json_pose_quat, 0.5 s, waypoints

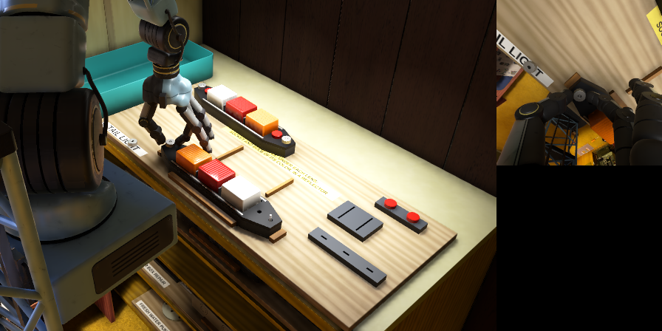R 525 286 78, 0 0 -100, 60 -80 0, 22, tips 0 -23 176, 30 96 176, 0 22 178, -30 97 176. Base. Camera -222 -559 827, 63 50 -60, 64 -76 4
{"arm": {"position": [0.525, 0.286, 0.078], "rotation": [0.002, -0.948, -0.318, -0.001], "gripper": 0.022, "thumb": [0.000, -0.023, 0.176], "index": [0.030, 0.096, 0.176], "middle": [0.000, 0.022, 0.178], "ring": [-0.030, 0.097, 0.176]}, "base": [0.000, 0.000, 0.000]}

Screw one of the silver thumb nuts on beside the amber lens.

{"arm": {"position": [0.524, 0.285, 0.078], "rotation": [0.001, -0.892, -0.451, -0.001], "gripper": 0.030, "thumb": [0.000, -0.027, 0.176], "index": [0.030, 0.109, 0.168], "middle": [0.000, 0.026, 0.178], "ring": [-0.030, 0.110, 0.168]}}
